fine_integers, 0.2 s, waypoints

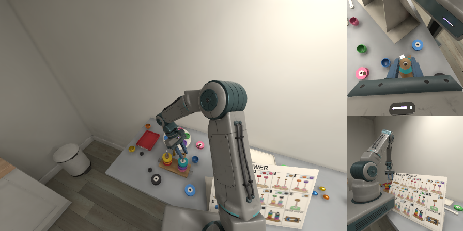R 404 162 171, -34 -49 -81, -82 57 0, 29. Base. Camera 7 162 780, 75 10 -65, 13 -99 0
40388,16174,17128,11900,-22597,3887,2852,0,0,0

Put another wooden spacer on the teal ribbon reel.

40493,16204,16617,11909,-22598,3889,0,0,0,3
